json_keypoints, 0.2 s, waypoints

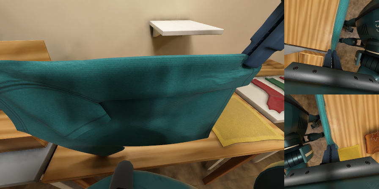R 250 -199 1125, 8 21 -97, 100 -6 7, 3. L 273 179 1122, 6 -20 -98, -100 5 -8, 4. Base. Head -8 40. Camera 113 -12 1187, 76 -11 -64, -14 -99 0
{"right": {"points": [240.3, -224.8, 1241.4, 238.8, -198.5, 1123.7, 262.0, -199.9, 1125.4]}, "left": {"points": [265.6, 203.4, 1239.3, 261.2, 179.5, 1121.2, 285.1, 178.1, 1123.0]}, "base": [0.0, 0.0, 0.000], "head": [-0.139, 0.700]}

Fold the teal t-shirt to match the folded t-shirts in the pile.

{"right": {"points": [243.1, -223.9, 1226.7, 242.5, -198.6, 1109.0, 262.4, -200.1, 1110.2]}, "left": {"points": [278.9, 201.6, 1224.6, 276.3, 178.6, 1106.4, 296.1, 177.2, 1107.9]}, "base": [-0.2, 0.0, 0.000], "head": [-0.137, 0.702]}
